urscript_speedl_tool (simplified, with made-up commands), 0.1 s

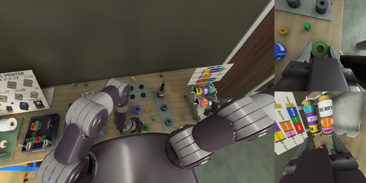R 437 734 372, -6 64 77, 10 77 -63, 74. L 48 878 266, 65 75 10, 16 0 -99, 54. Base. Camera 906, 0 85 53, 100 0 0

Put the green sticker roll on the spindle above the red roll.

right: speedl(in_tool([0.000, 0.000, 0.000, 0.00, 0.00, 0.00]), a=5)
right: rq_move(55)
left: speedl(in_tool([0.062, -0.018, -0.054, 0.00, 0.00, 0.00]), a=5)
left: rq_move(119)
set_base([0.000, 0.000, 0.00])
